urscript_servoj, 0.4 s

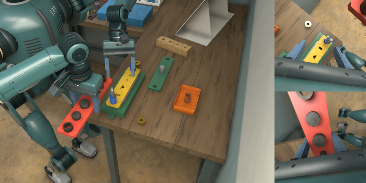R joints 104 38 -85 102 -75 101 -36, 435 -142 210, -1 1 -100, -98 -22 1, 58. L joints 117 44 -107 126 -86 56 30, 404 68 168, 27 -37 -89, -79 -61 1, 79. Torso joints 319. Base. Camera 845 -474 765, -40 59 -70, 84 55 -2
servoj([1.8086, 0.6591, -1.4753, 1.7763, -1.3169, 1.7630, -0.6348]) # right
rq_move(121) # right
servoj([2.0374, 0.7717, -1.8686, 2.1954, -1.5073, 0.9776, 0.5282]) # left
rq_move(73) # left
set_torso([0.319])
set_base([0.000, 0.000, 0.0000])

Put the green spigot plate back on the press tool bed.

servoj([1.8268, 0.4233, -1.4624, 1.7403, -1.2937, 1.7301, -0.4342]) # right
rq_move(149) # right
servoj([2.0254, 0.9695, -1.9143, 2.0916, -1.3311, 1.1544, 0.0143]) # left
rq_move(69) # left
set_base([0.000, 0.000, -0.0004])
